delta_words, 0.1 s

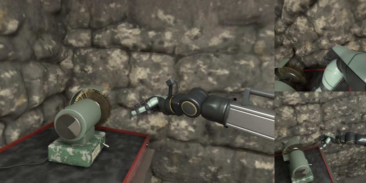R 11 223 730, -89 44 14, 16 0 99, 53, tips 15 1 125, 15 94 126, 6 43 74, -10 40 66. Camera 1344, 2 21 98, 100 -7 0

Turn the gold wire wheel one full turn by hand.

R right 23 up 34 near 18 tipnear 1 tipright 4 open 13t500489499i500510499m500500499r500500500
